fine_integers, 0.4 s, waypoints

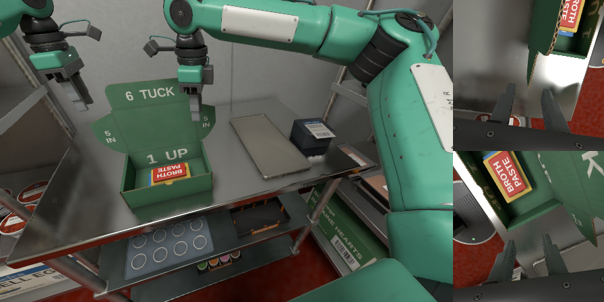R 568 -85 238, 0 1 -100, 95 -32 0, 36. L 666 187 259, -5 -7 -100, -100 2 5, 36. Base. Head -18 40. Camera 137 -26 467, 73 -24 -65, -31 -95 0
56850,-8528,23772,-25406,-18304,-178,3593,66593,18676,25887,21402,-21870,176,3559,0,0,0,-3126,6979

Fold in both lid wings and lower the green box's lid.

62670,-13294,25946,-21980,-21649,-428,3593,66596,18633,25911,21401,-21867,176,3559,-9,2,0,-3118,6980
